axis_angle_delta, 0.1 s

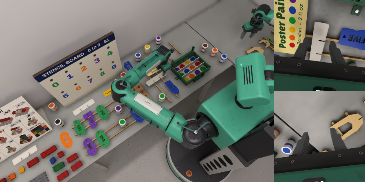R 400 -567 140, 0 0 -100, -48 -88 0, 52. L 552 48 70, 1 0 -100, -100 -2 -1, 49. Base. Camera 4 526 1221, 40 -20 -89, -55 -83 -7

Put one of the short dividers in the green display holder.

right position: 0.0 0.2 0.1; rotation: 0.12 0.11 0.99 0.5
left position: 0.0 0.0 -0.2
base: 0.0 0.0 0.0
